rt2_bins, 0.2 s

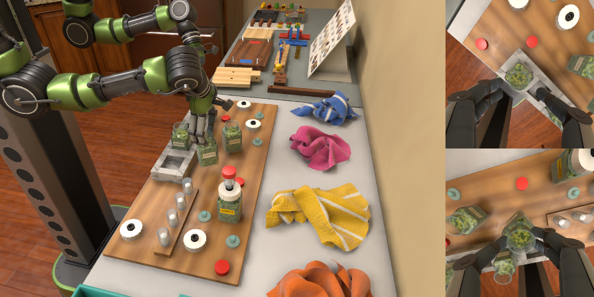R 509 -33 150, 1 0 -100, -15 -99 0, 36, tips 0 -26 145, 12 27 147, -12 27 147. L 404 215 159, 0 0 -100, 64 -77 0, 54, tips 0 36 146, 12 -35 146, -12 -35 146. Base. Camera 740 -679 650, -21 75 -63, 97 25 -3

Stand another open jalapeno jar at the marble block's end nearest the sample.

0 107 124 131 128 128 101 212 128 128 128 128 128 128 128 128 128 128 128 128 128 128 128 146 128 128 128 128 128 128 128 128 128 128 128 128
